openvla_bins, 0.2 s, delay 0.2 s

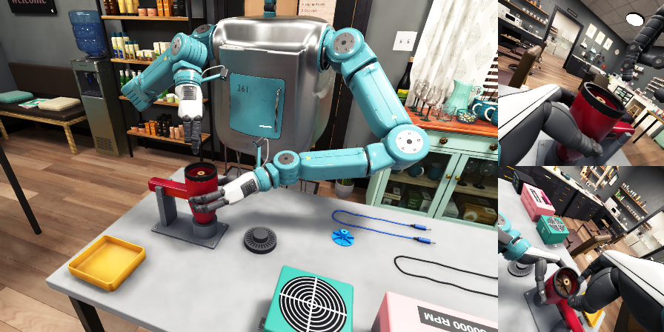R -126 -50 642, -1 87 49, 6 49 -87, 16, tips 15 25 125, 15 69 126, 6 43 74. L -115 68 669, -90 15 41, 31 -46 83, 72, tips 15 -1 126, 24 -87 125, 6 -88 125. Base. Camera 518, 1 -88 -48

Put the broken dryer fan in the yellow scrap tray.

129 136 129 128 128 128 44 128 128 128 128 128 128 128 128 128 128 128 128 128 128 128 152 128 128 128 128 128 128 128 128 128 128 128 128
